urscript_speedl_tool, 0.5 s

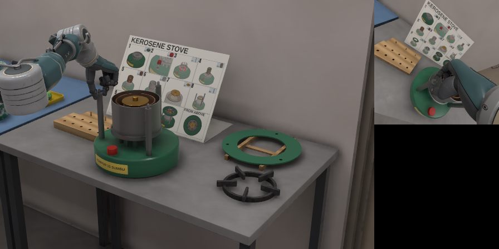R -249 625 1639, -1 100 5, 60 -3 80, 10, tips 17 29 124, 16 63 125, 6 45 70, -10 42 61, -22 41 56. Base. Camera 840, 0 40 91, 100 -1 0

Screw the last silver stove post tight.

speedl(in_tool([0.000, 0.000, 0.000, 0.00, 0.00, 0.00]), a=5)
rq_move(255)
set_thumb([-0.017, 0.023, -0.002])
set_index([0.019, -0.022, -0.003])
set_middle([0.000, 0.000, 0.000])
set_ring([0.000, 0.000, 0.000])
set_little([0.000, 0.000, 0.000])
set_base([0.000, 0.000, 0.000])
